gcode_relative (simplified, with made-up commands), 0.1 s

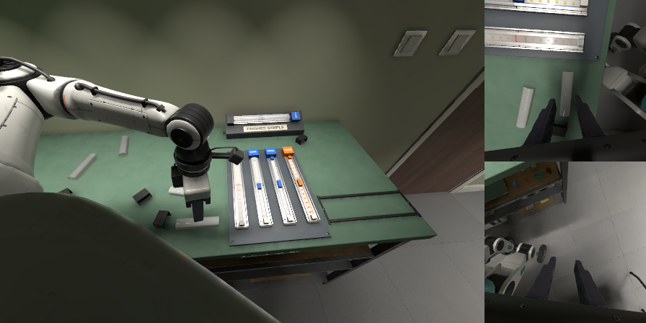R 259 -400 153, 0 0 -100, 8 -100 0, 38. L 278 259 75, -10 10 -99, -69 -73 0, 38. Base. Head 30 46. Camera 140 40 496, 60 35 -72, 50 -87 0

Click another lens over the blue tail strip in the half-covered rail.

T2 G91 G1 X-4.0 Y3.4 Z-6.5 A0.1 B0.5 C-4.2 S37.9
